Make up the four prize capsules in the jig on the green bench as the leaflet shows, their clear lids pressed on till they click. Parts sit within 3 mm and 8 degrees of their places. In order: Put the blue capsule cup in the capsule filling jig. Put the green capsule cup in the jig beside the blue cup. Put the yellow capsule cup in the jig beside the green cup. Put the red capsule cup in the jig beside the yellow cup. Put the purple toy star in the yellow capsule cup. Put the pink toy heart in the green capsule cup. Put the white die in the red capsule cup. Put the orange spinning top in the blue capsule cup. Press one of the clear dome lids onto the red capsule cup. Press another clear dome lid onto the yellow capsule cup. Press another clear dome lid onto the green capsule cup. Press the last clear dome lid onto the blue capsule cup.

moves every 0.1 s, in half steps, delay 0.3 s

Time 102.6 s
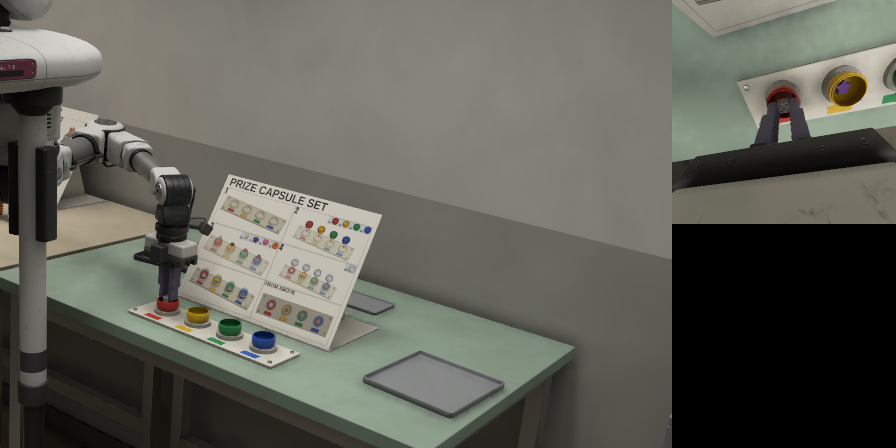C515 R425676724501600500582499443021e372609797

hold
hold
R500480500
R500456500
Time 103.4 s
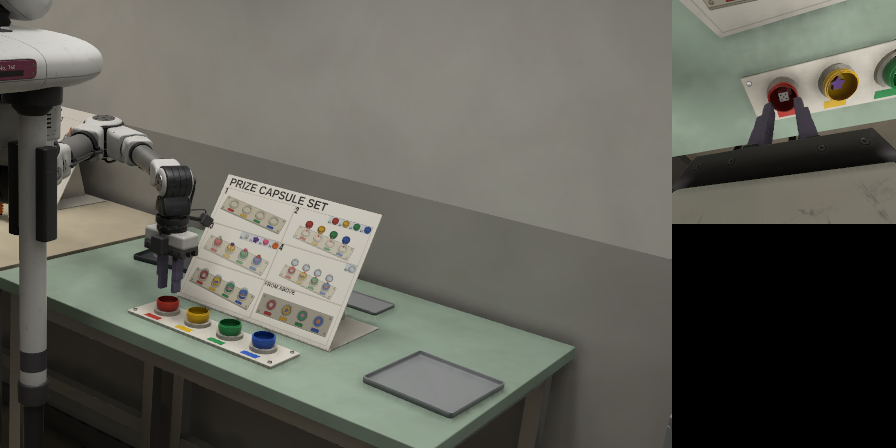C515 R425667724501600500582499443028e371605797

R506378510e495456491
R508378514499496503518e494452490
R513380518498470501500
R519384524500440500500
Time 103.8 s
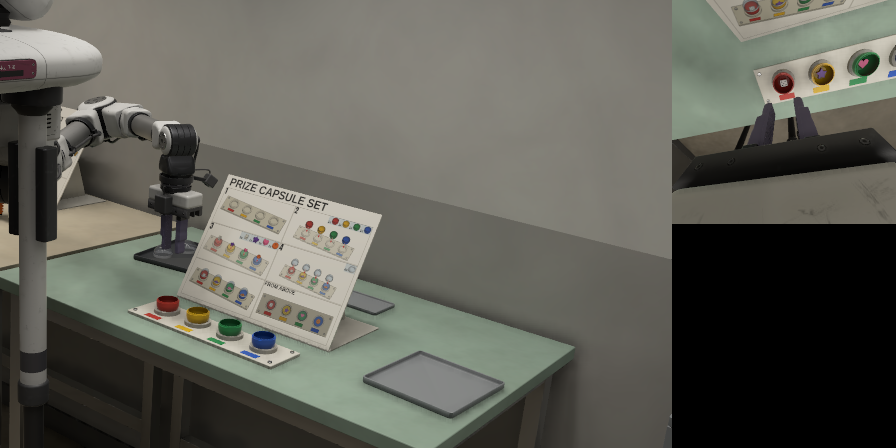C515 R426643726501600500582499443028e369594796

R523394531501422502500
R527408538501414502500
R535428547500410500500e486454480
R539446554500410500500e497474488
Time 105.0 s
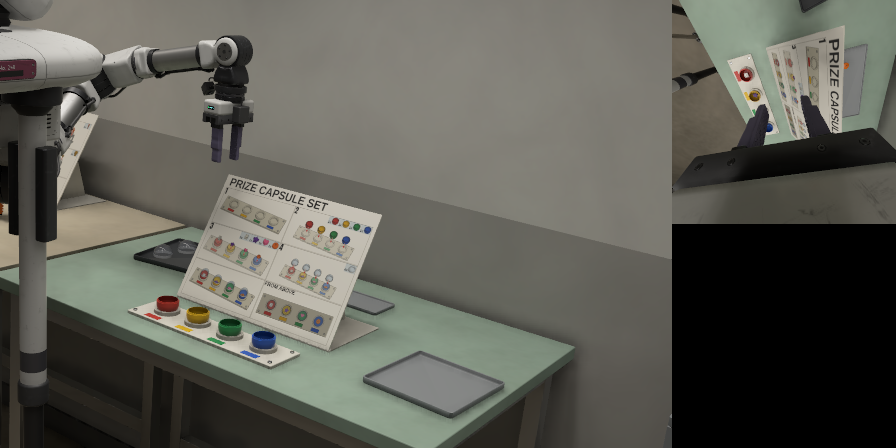C515 R449605756500600499553501585046e367572788

R520500525502484499500
hold
hold
R500500500
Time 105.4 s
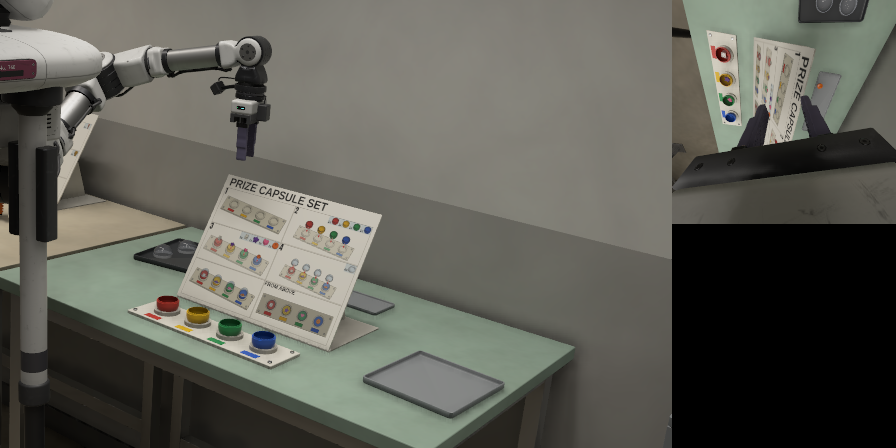C515 R457605768500600500521501598046e372571786

B501499500
B507494500
B518486501
B530477502
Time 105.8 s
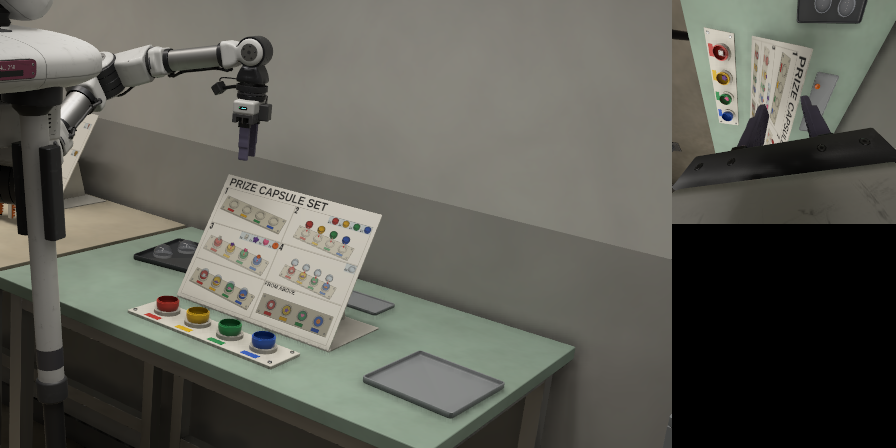C515 R458605768500600500521500598046e372570786

B538470502
B540468502
B536470502
B528477501
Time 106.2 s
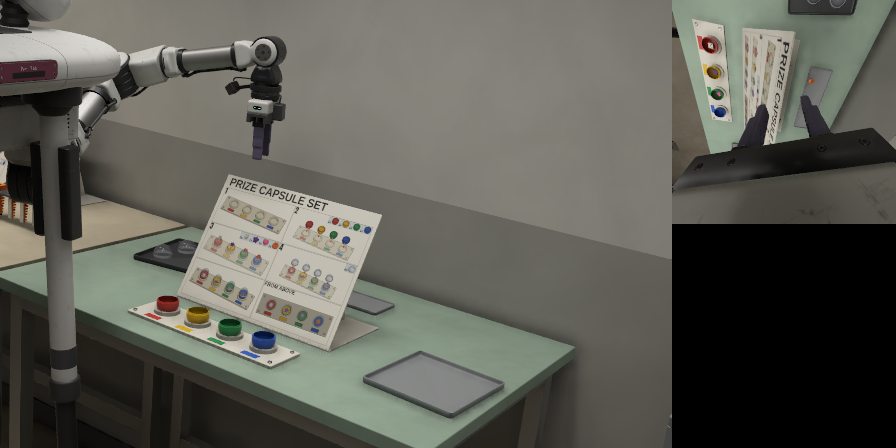C515 R468605773501600500521500598046e379570790

B517486501
hold
hold
hold
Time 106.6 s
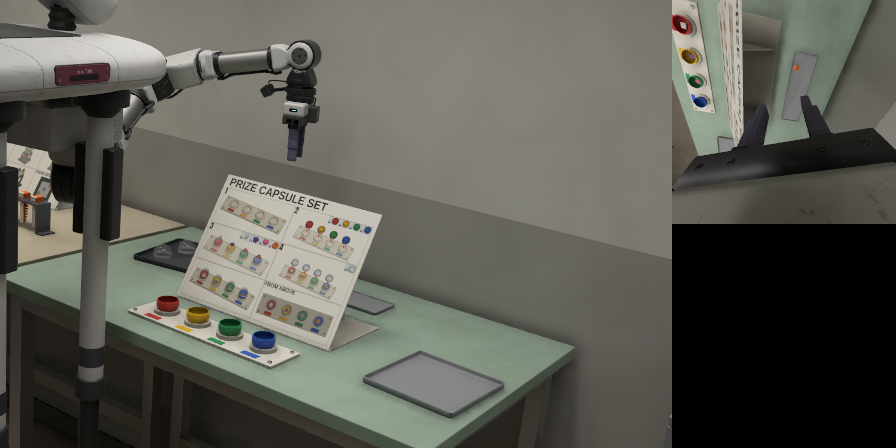C515 R485606782500600500520500598046e397570798

hold
hold
hold
hold
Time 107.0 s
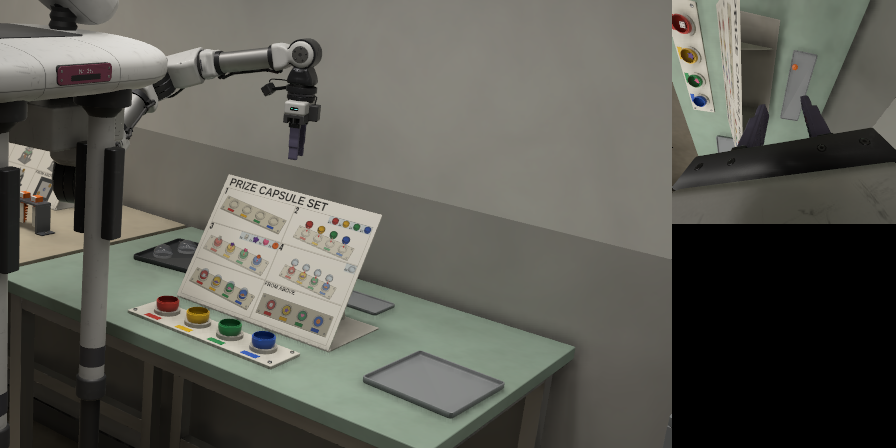C515 R484605782500600500520500598046e399570799

R516506491500494500500
R537514483500484500500
R555526475500472500500e557524495
R566540471500460500500e568532493
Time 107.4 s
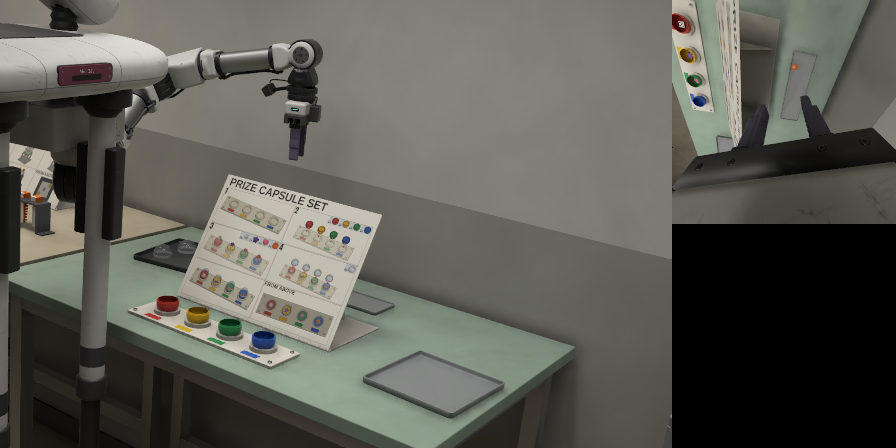C515 R485605782500600500520500598046e399570799

R572564472500444500500e566524487
R569582479502430499500e556520486
R545600497502422499500e532530500
R516610516500420500500e509554520
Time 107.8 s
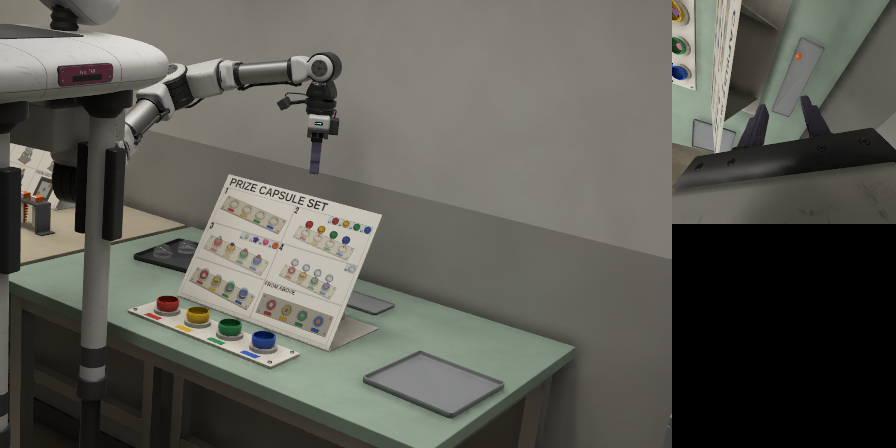C515 R498613776500600500495500600046e410574797

R484608537499422498500e477558536
R461602548501430497500e451544540
R447596549502448499500
R445594546500466500500
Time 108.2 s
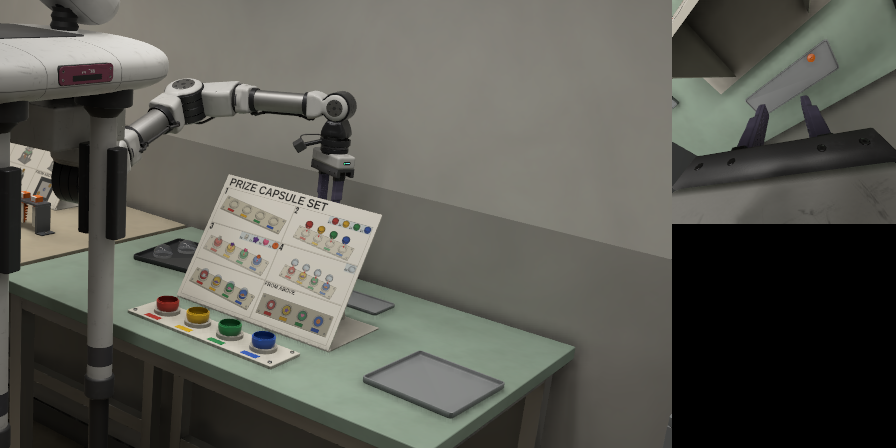C515 R505635777499600500441500580046e418582797

R452596537500482500500
R463596528
R478584518
R489570509
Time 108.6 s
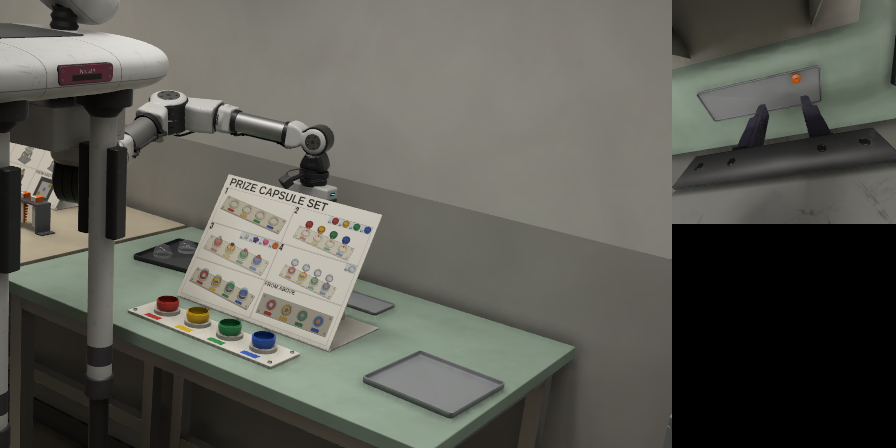C515 R494656787500600500416500555046e407590805

R495550503
R498530501
R498514501
hold
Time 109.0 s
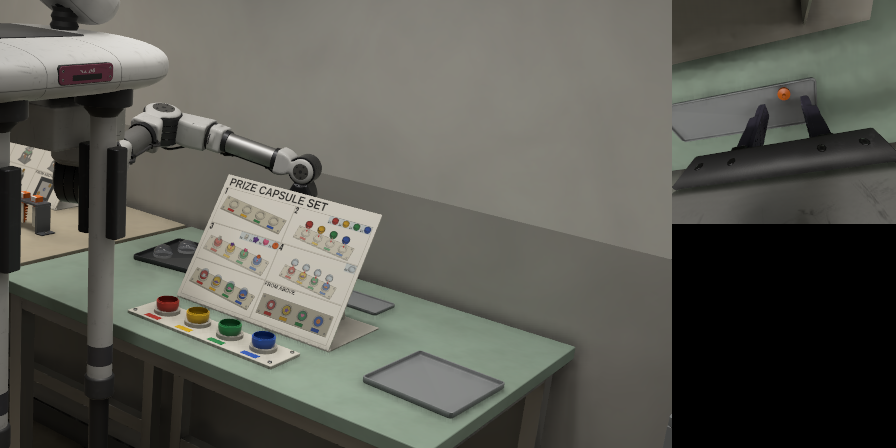C515 R490674790500600500416500554046e402600809

hold
hold
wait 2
R499498498
hold
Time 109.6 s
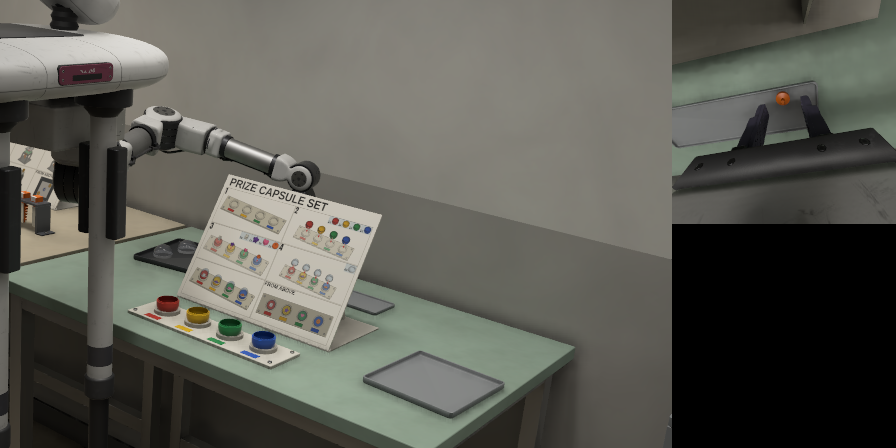C515 R490676791500600500416500554046e402601809

hold
hold
hold
R500502500
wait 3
R502516499500500500473
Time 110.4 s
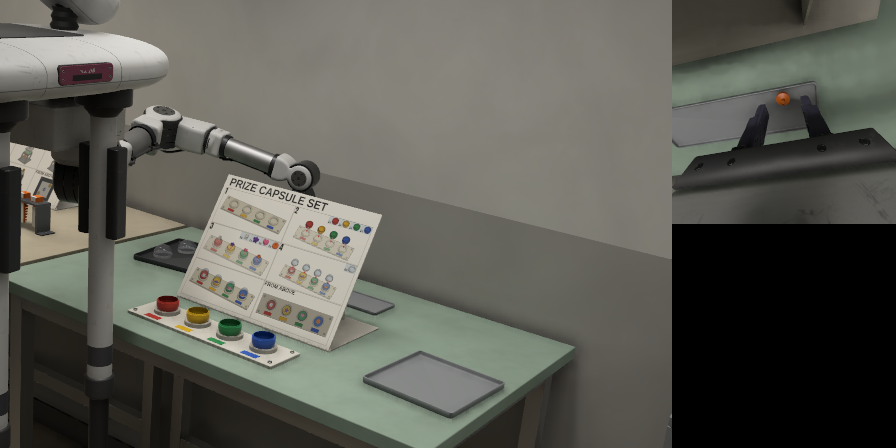C515 R490676790500600500416500554046e402601809

R503532498
R503526498
R502512499
R500504500
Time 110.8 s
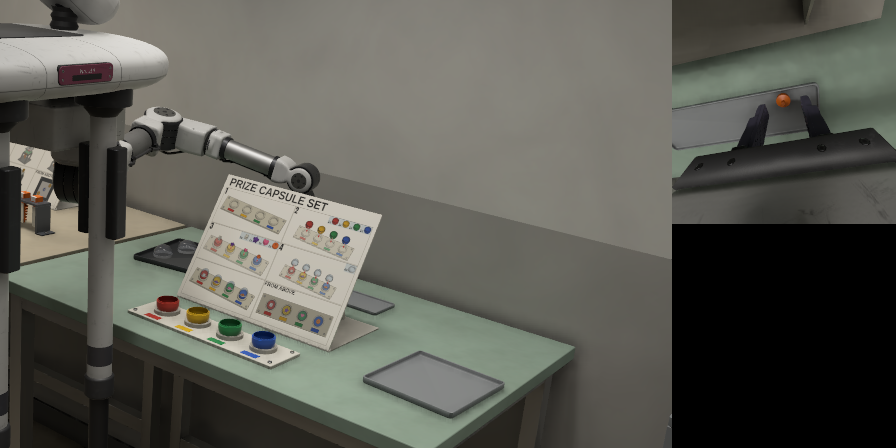C515 R490679790500600500416500554039e403602809

hold
hold
R500500500500500500481
hold
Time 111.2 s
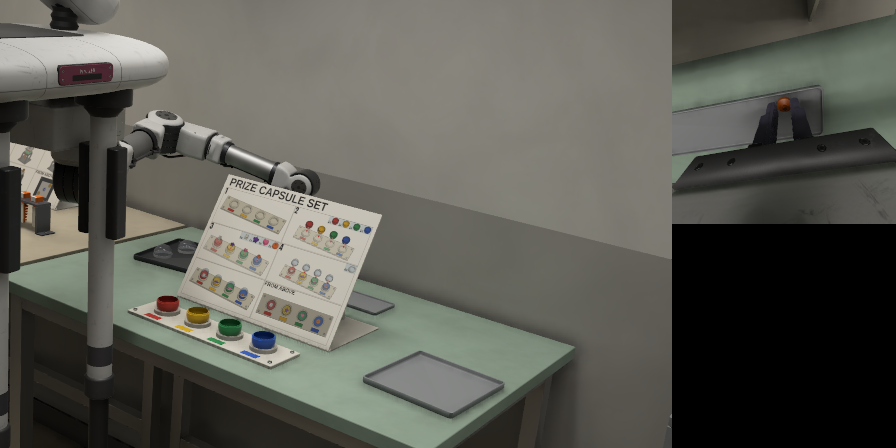C515 R490681790500600500416500554019e403603809

hold
hold
hold
hold
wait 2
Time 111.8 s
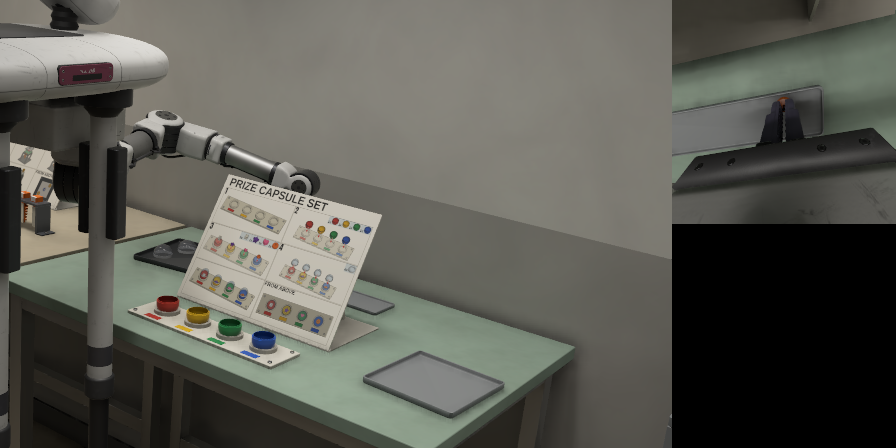C515 R490681790500600500416500554005e403603809

R500478500
R500454500
R500430500
R500412500
R501392497
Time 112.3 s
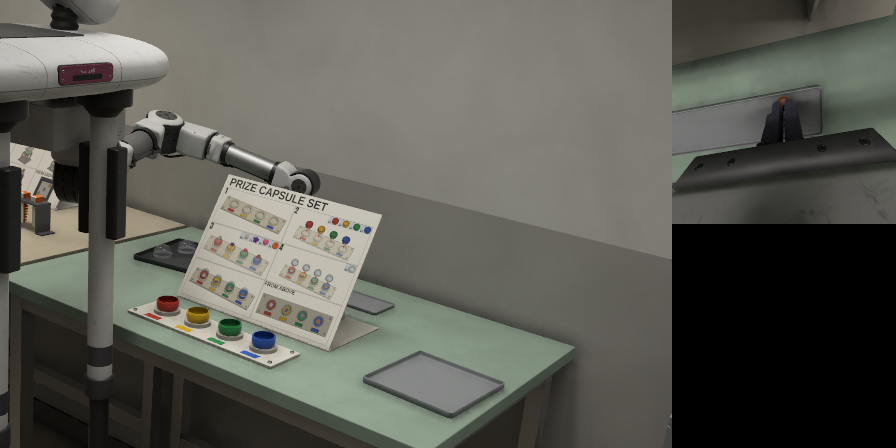C515 R490678790500600500416500554005e403601809

R501378497498502501500
R500372496498514501500
R500372493500530500500
R500372488500554500500
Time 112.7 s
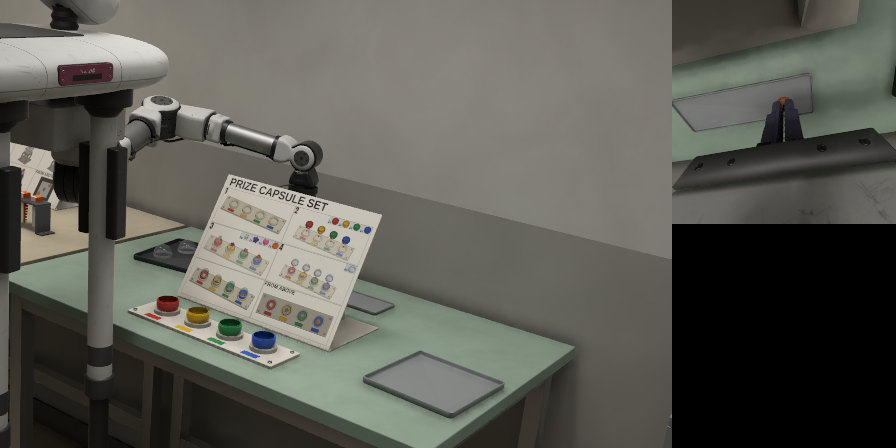C515 R490657790500600500416500555005e401590806

R501372486500574500500
R502376480500586500500e518472483
R503386468499588503500e524478481
R504416447499580503500
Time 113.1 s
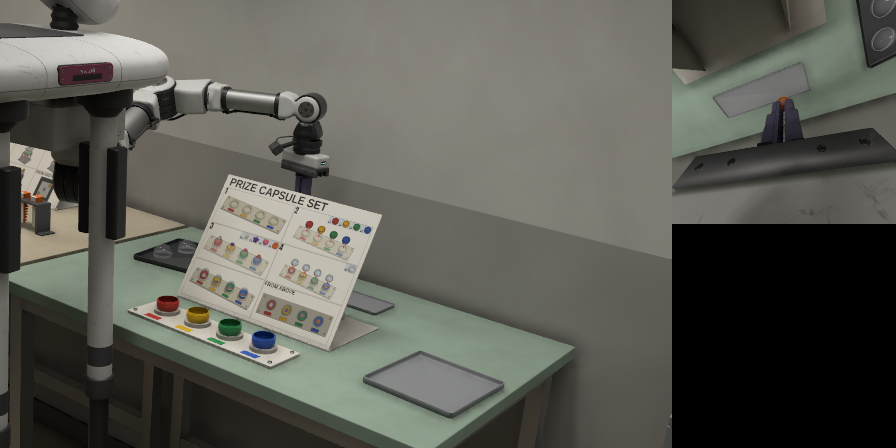C515 R490632788500600500431500572005e401581804

R507450429500566500500
R507478429500546500500
R505494441500528500500
R503500468
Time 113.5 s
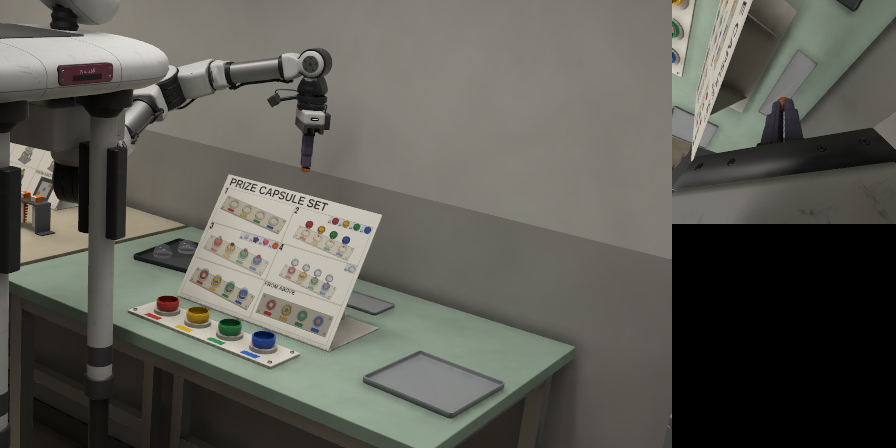C515 R490608781500600500487500599005e405576800

R501502490500504500500
hold
hold
hold
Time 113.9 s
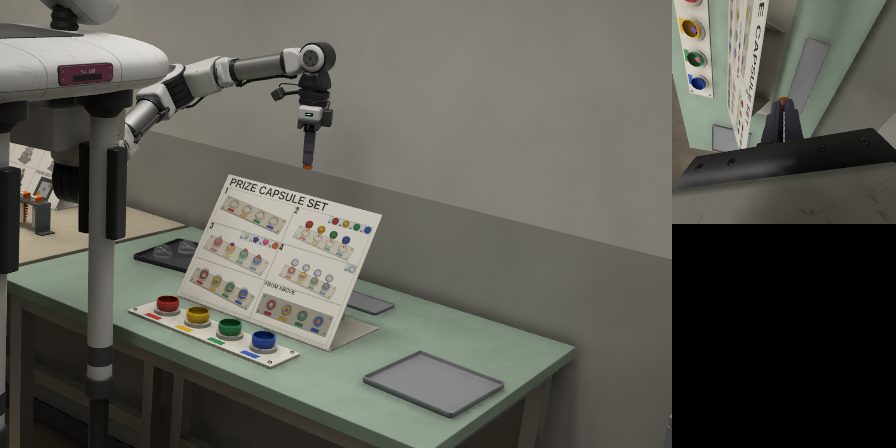C515 R491605769500600500511500599005e410574797

hold
B496501498
B486505493
B473510487
R495494496 B461514481
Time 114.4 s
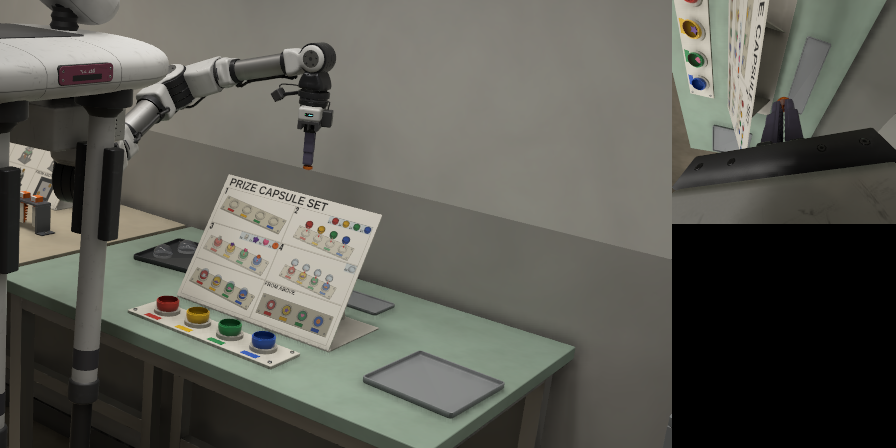C515 R491606769500600500511500599005e410575797

B451518476
B446520474
B446520473
B450518475
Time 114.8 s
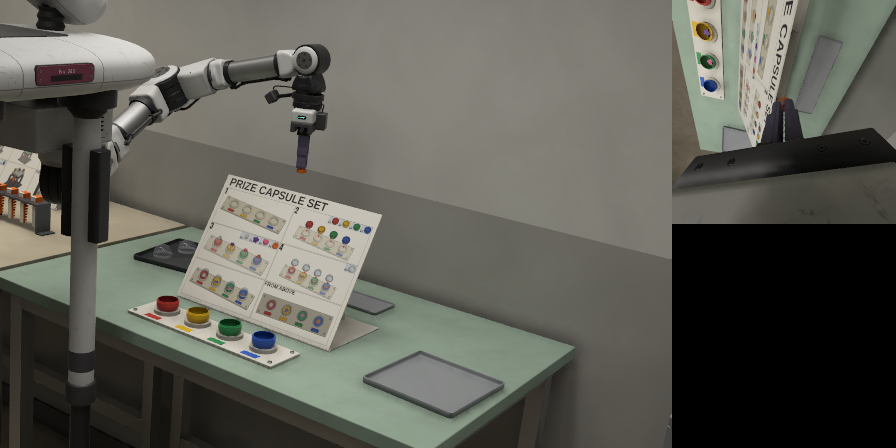C515 R486605753500600500516500599005e404574782

B457516479
B468512484
B482507490
hold
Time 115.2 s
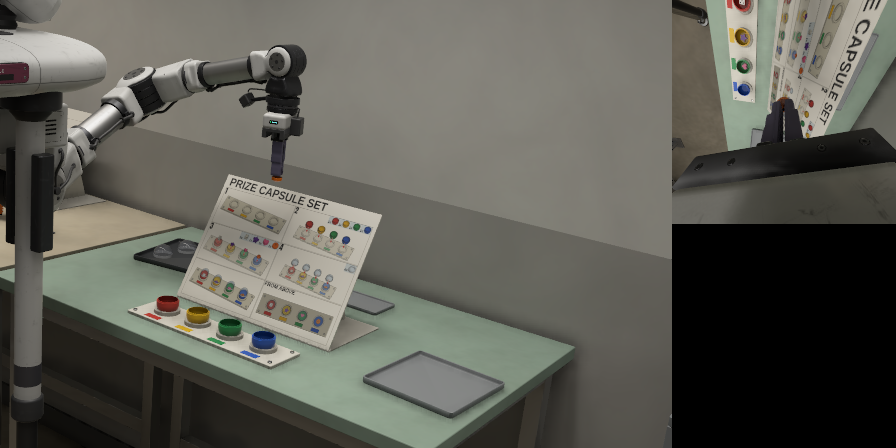C515 R474605725500600501524499597005e395574762

R505504503498500501500
hold
R499500498
hold
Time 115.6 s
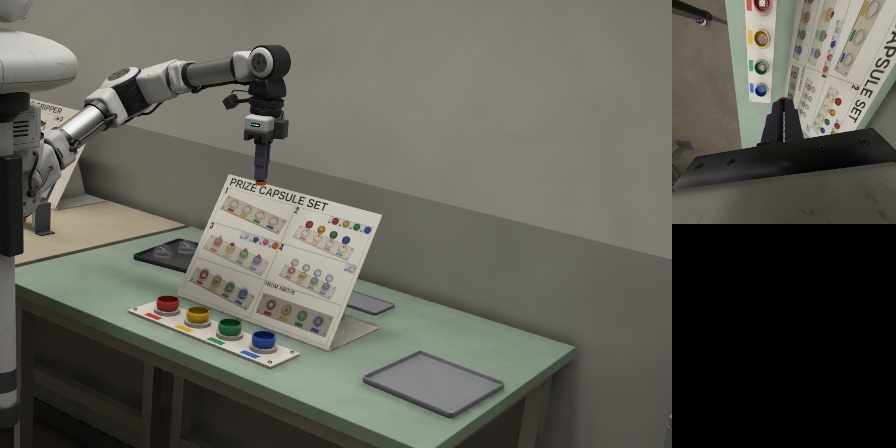C515 R470605718500600500526499597005e393574758

hold
hold
R503516490500506500500
R505534481500514500500
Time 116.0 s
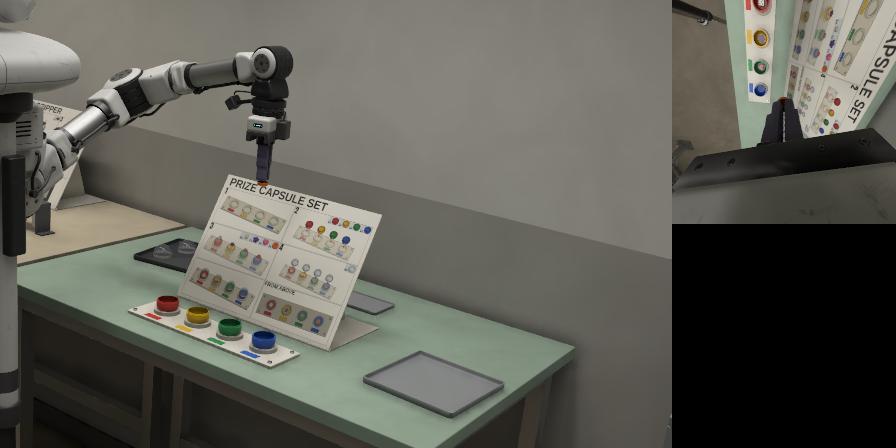C515 R470605718500600500526500597005e394575758

R509552473500524500500
R511568466500536500500
R512584457500552500500
R514594450500564500500
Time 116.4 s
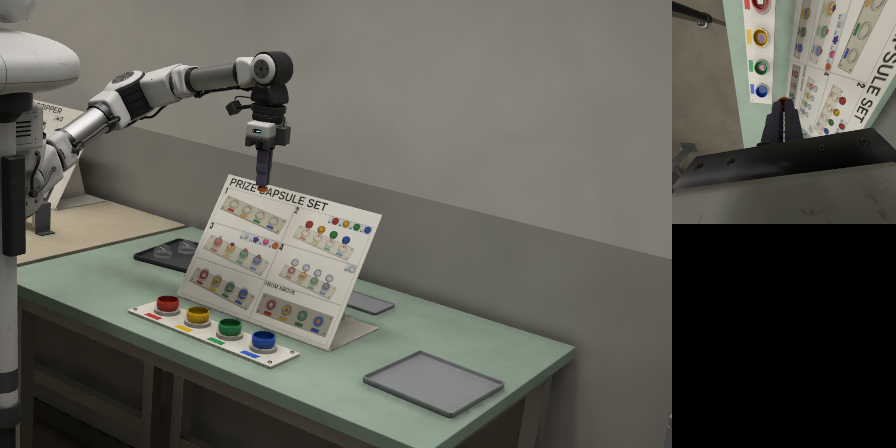C515 R471610715500600500533500594005e396578759

R514598448499572498500
R514598448499576498500
R514598448500578500500
R514598448500576500500
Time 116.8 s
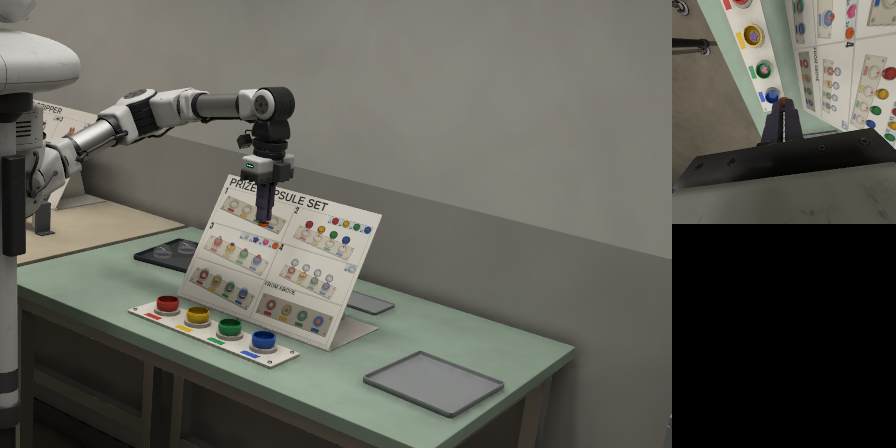C515 R473627707500600500563500577005e401586759

R514596453500568500500
R512588457500558500500
R510574464500544500500
R507560474500530500500
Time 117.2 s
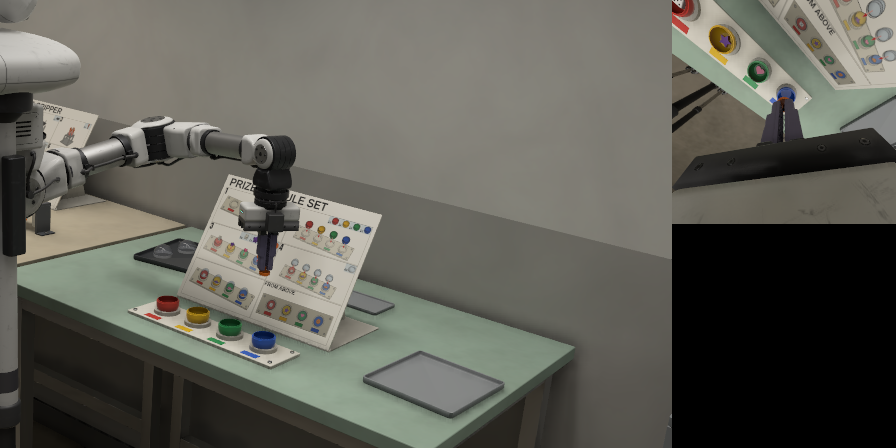C515 R477651694500600500597500524005e412602756

R505542483499518498500
R503526490499510498500
R500514497
R500504500
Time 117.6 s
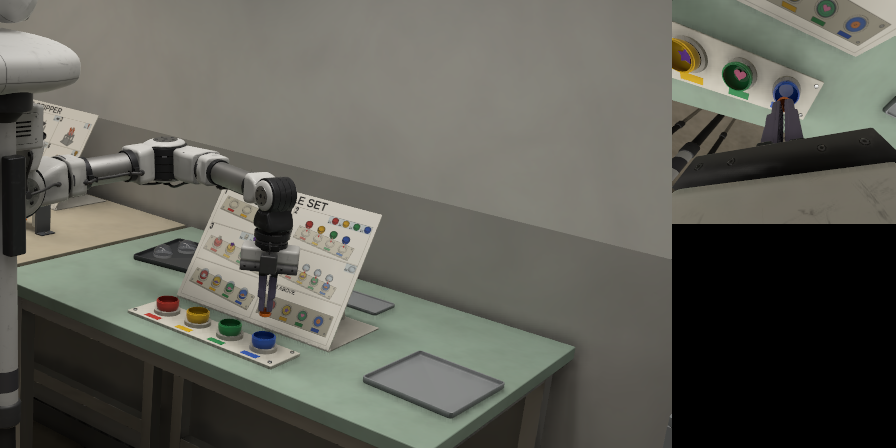C515 R478666687500600500600500494005e416609753

hold
hold
hold
hold
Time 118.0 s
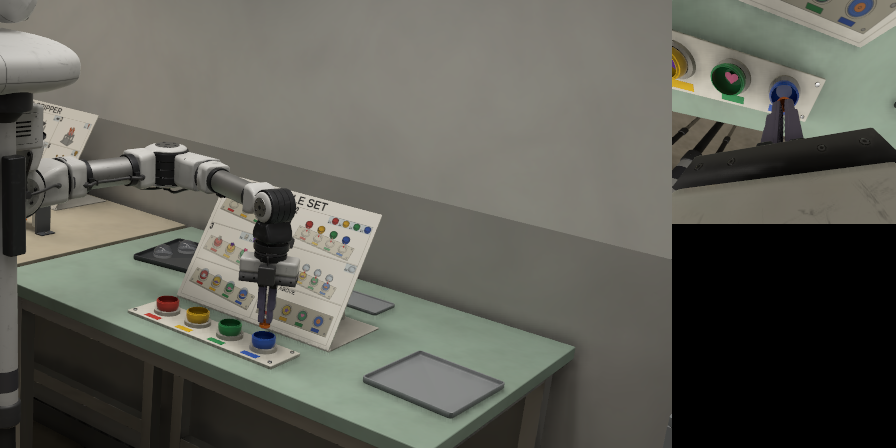C515 R479669686500600500600500491005e416610752

R501500502
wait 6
R500518500500500500509
R500536500
R500544500
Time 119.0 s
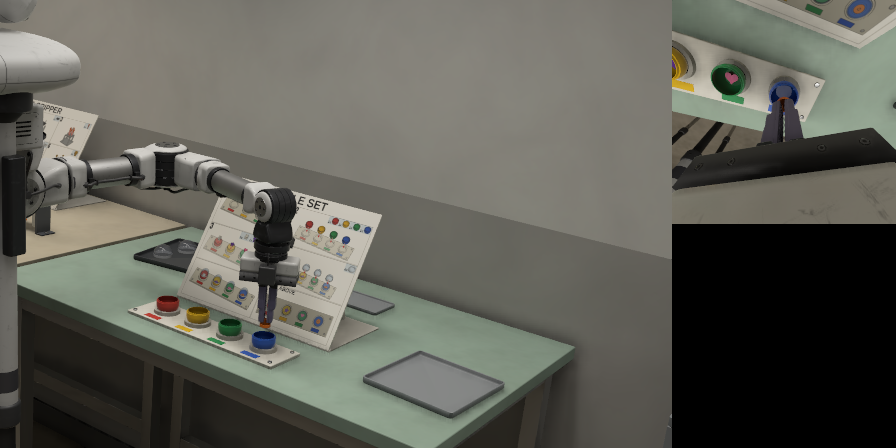C515 R479669687500600500600500491005e416610752

R500542500
R500530500
R500516500500500500509
R502506499500500500509
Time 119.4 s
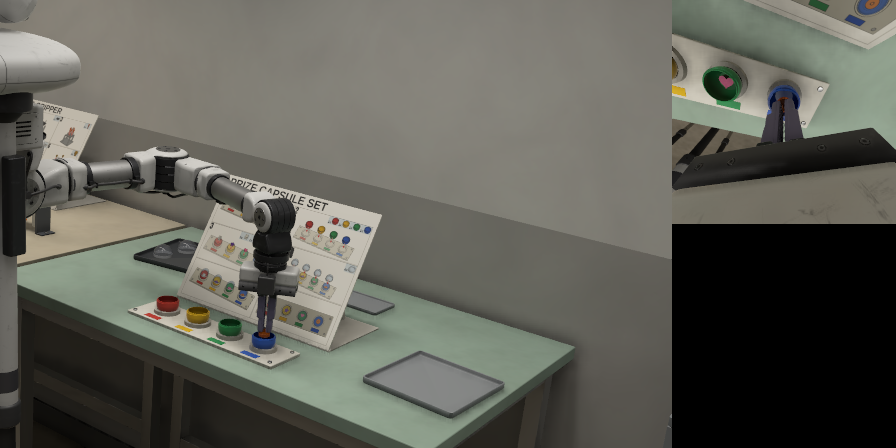C515 R479675687500600500600500491005e416613752

hold
R500500500500500500509
hold
R500500500498500501510
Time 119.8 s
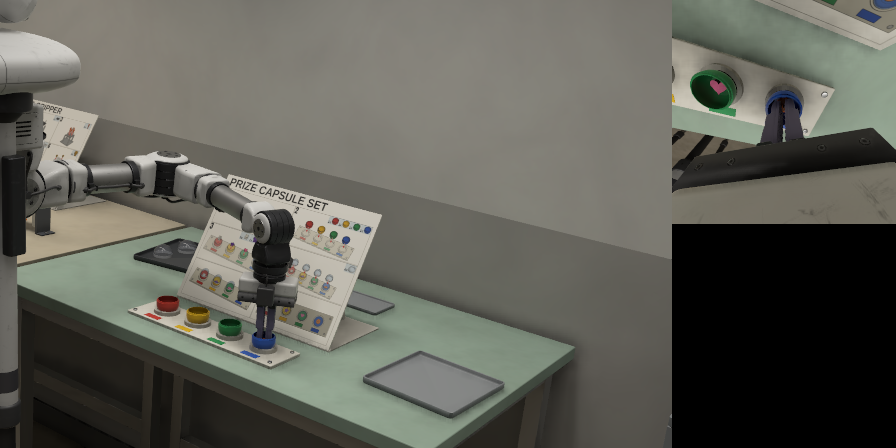C515 R479679686500600500600500491006e417615752

R500500500498500501504e498510501
R500500500500500500497
hold
hold
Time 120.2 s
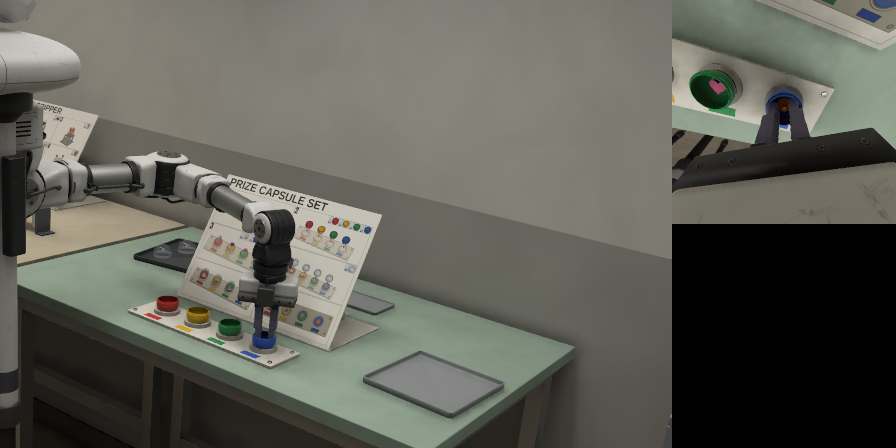C515 R479679686500600499600500491015e416615752

R500500500500500500496
hold
hold
hold
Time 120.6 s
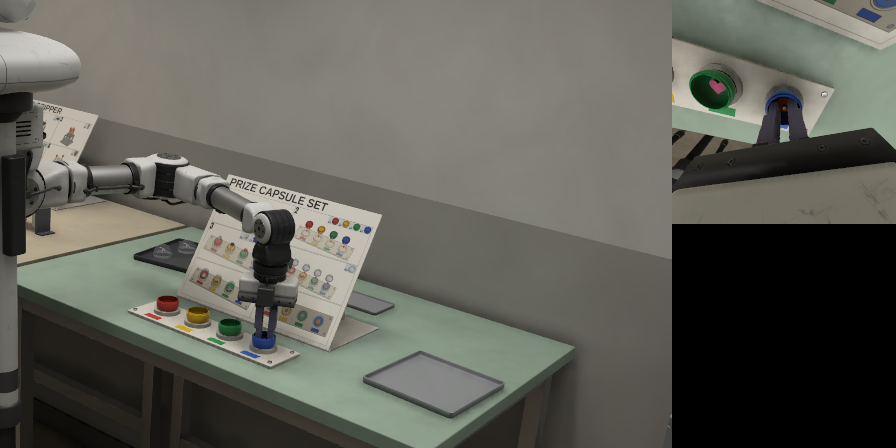C515 R479679686500600499600500491011e416616752

R500500500500500500497
hold
R500500500500500500504
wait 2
R500490500
R500478500
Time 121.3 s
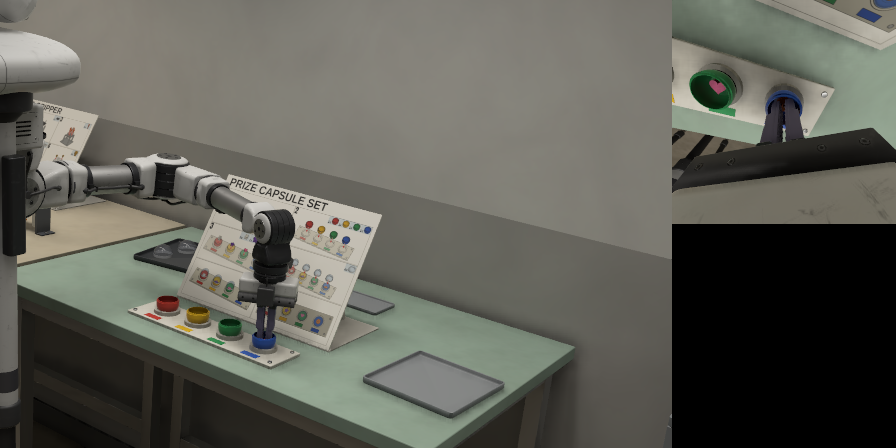C515 R479679686500600499600500491006e416616752

R500476500
R500480500501500502523
R500484500
R500488500
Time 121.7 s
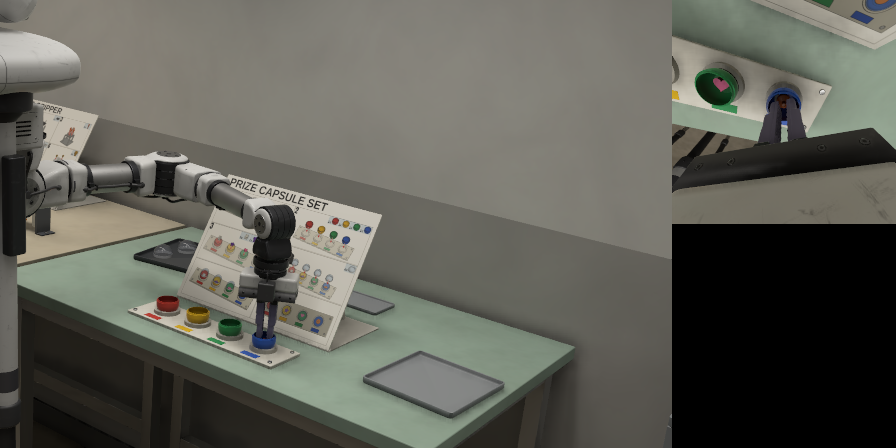C515 R479676686500600499600500491010e416615752

hold
hold
hold
hold
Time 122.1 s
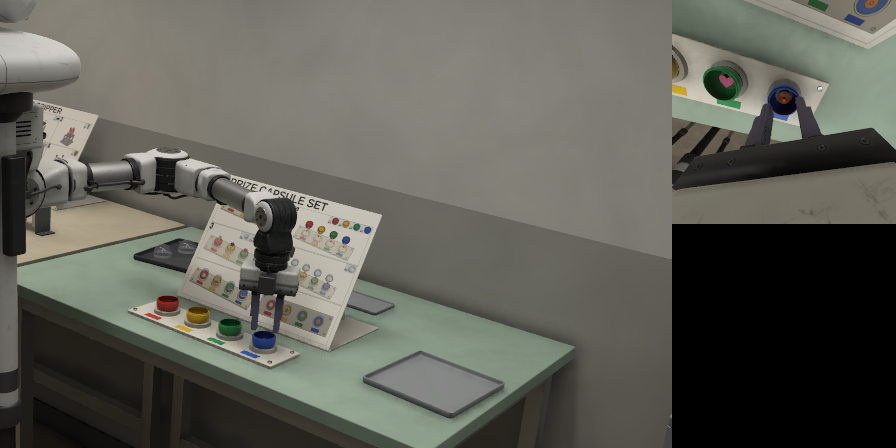C515 R479673686499600500600501491033e417613752

R495482504
R487462513500500500530
R468456531
R446462548500502500500
R426474567
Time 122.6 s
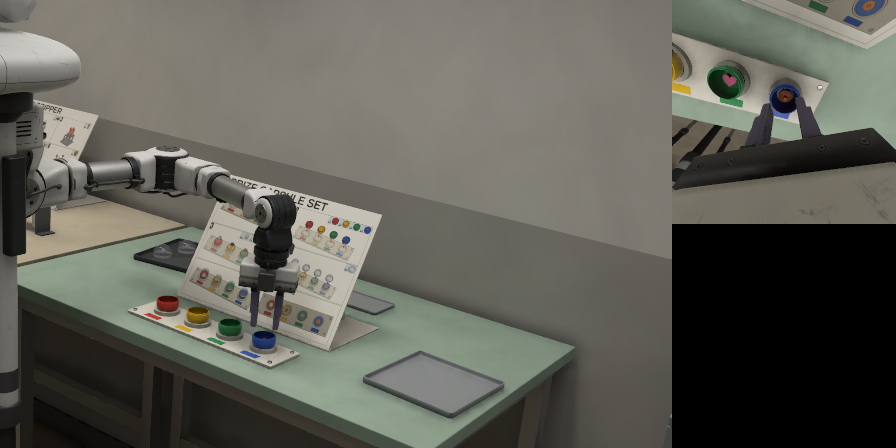C515 R478669688499600500600501491033e415611753

R413484580500504500500
R405494583498504501500
R404498585498504501500e378508559
R404500585500504500500e377516547
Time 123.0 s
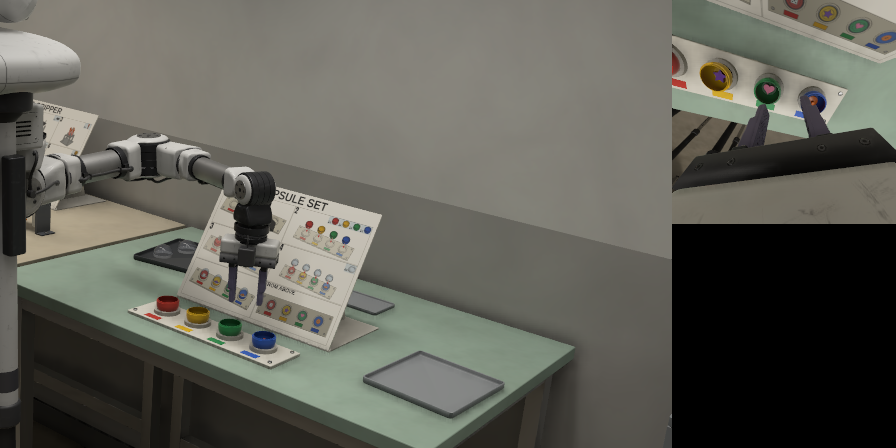C515 R463663701500600500599500489059e399607766

R404500585501506502500
R405502586500506503500
R406502588500506503500
R409500591500506500500
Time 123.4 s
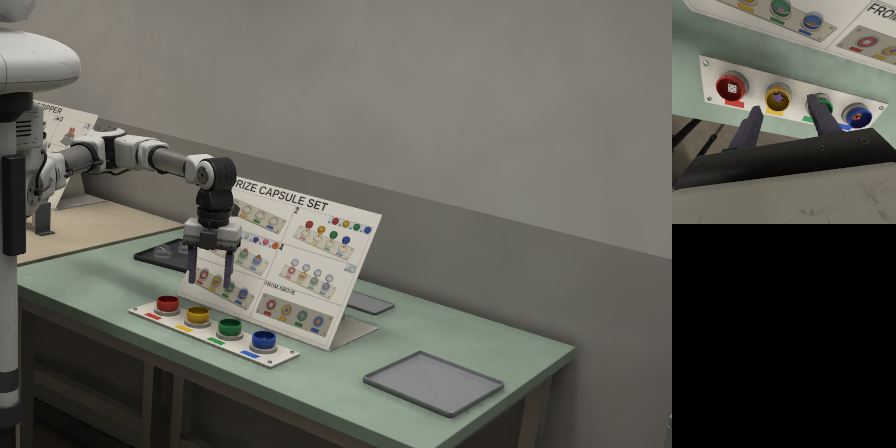C515 R442663720501600500599499486063e371610777

R414500594500506500500
R421500599501504502500e375512482
R427500604500506503500e389516476
R438500611500506503500
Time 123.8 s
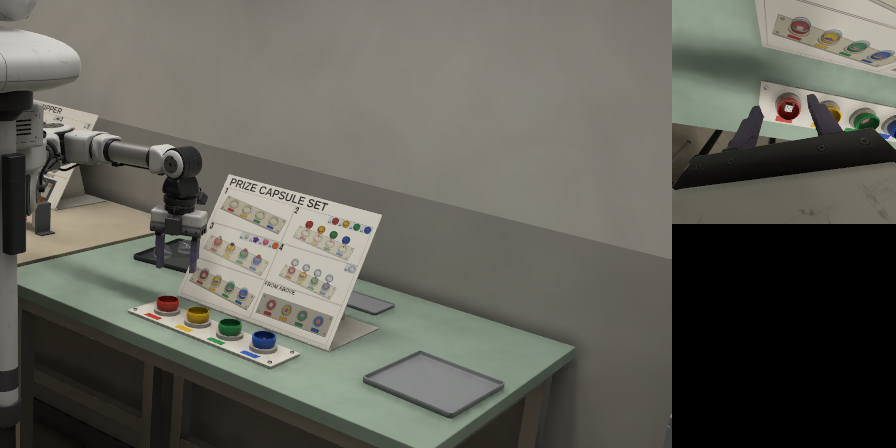C515 R425663737501600500598499482063e347611779

R447500616501506502500
R462504620500506500500
R476502624500504500500
R489502627501504502500
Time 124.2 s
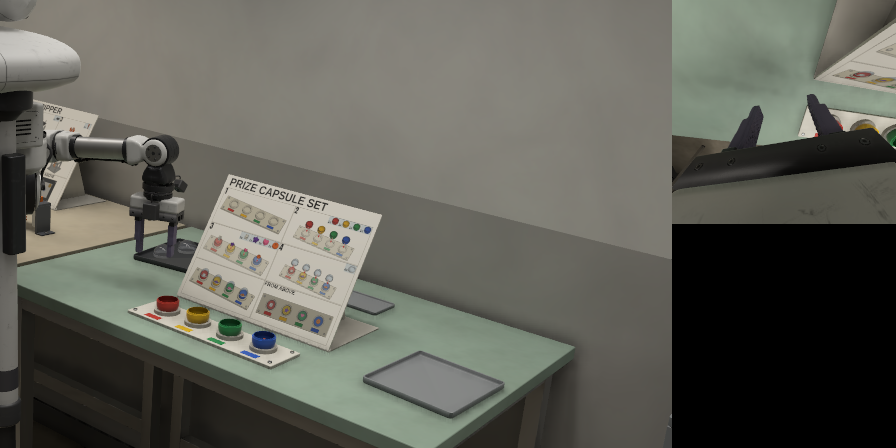C515 R410663760500600499597500478063e323614774

R500500628503506500500
R514500627503506500500
R523500625503504500500
R530502624503504500500
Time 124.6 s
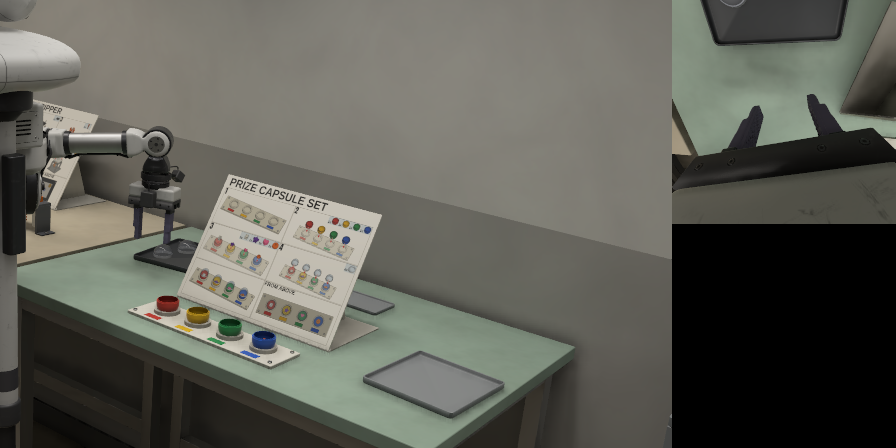C515 R405663788500600499597500474063e316614771

R536504622502504499500e580504523
R543512614502504499500
R543522602503504500500
R535534579
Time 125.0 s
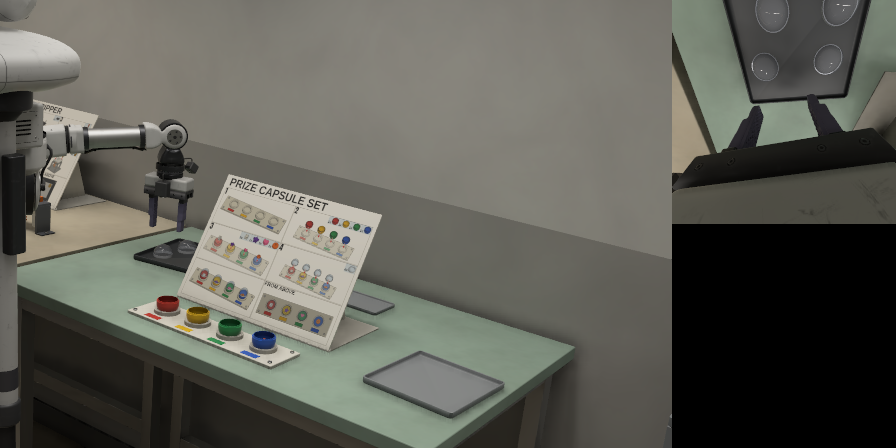C515 R410663815500600499595500470063e327613775

R525544554
R515540529
R510528510
R507516502
